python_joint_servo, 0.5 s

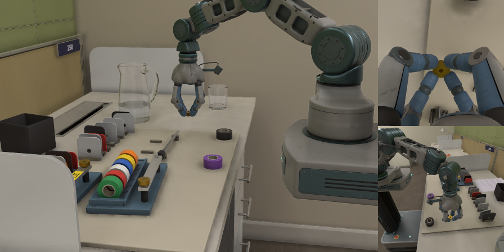R joints 90 -63 53 66 0 61 -84, 504 -393 91, 1 0 -100, 54 84 0, 20, tips 0 -19 156, 19 0 156, 0 20 156, -19 0 157. Torso joints 568. Base. Camera 138 1038 480, 24 -93 -29, -97 -24 -1
arm.servo_j([1.579, -1.108, 0.923, 1.153, -0.003, 1.060, -1.465])
arm.gripper.move(0.020)
arm.move_thumb(0.000, -0.019, 0.156)
arm.move_index(0.019, 0.000, 0.156)
arm.move_middle(0.000, 0.020, 0.156)
arm.move_ring(-0.019, 0.000, 0.157)
torso.move(0.568)
base.move(0.000, 0.000, 0.000)

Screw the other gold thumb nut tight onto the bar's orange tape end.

arm.servo_j([1.640, -1.397, 0.770, 1.383, -0.001, 0.993, -1.853])
arm.gripper.move(0.005)
arm.move_thumb(0.000, -0.011, 0.152)
arm.move_index(0.003, 0.000, 0.148)
arm.move_middle(0.000, 0.005, 0.149)
arm.move_ring(-0.003, 0.000, 0.148)
